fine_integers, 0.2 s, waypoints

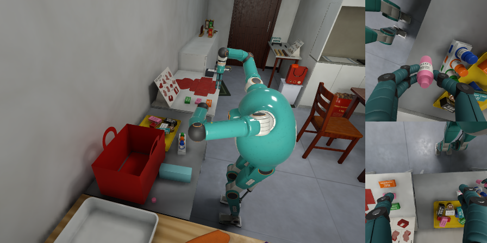R 298 -321 390, 0 0 -100, 0 100 0, 126, tips 0 -75 146, 12 74 147, -12 74 147. L 378 36 148, 7 -16 -99, 92 40 0, 22, tips 0 19 145, 12 -20 146, -12 -20 147. Base. Camera 254 1112 986, 18 -80 -57, -97 -24 3
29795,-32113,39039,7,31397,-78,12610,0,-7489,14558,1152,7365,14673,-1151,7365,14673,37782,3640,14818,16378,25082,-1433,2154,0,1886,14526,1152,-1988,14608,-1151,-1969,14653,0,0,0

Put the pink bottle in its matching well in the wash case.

29791,-32104,39026,10,31395,-65,12610,0,-7487,14560,1152,7360,14675,-1151,7360,14675,40926,309,14698,17650,24249,-1649,664,0,475,13951,1151,-965,14277,-1151,-740,14258,5,-1,0
